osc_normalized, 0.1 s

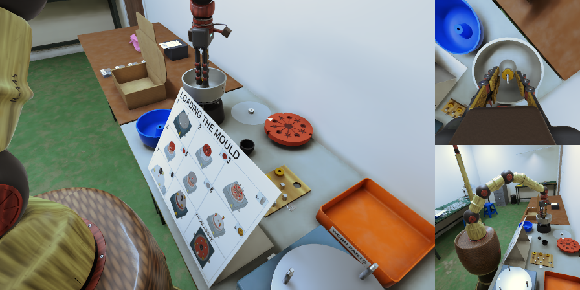R 660 374 186, 0 0 -100, 82 57 0, 40. Base. Camera 141 -269 613, 49 54 -69, 74 -67 1

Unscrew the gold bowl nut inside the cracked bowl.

[0.000, 0.000, 0.003, -0.007, 0.000, -0.328, 0.40, 0.000, 0.000, 0.000]
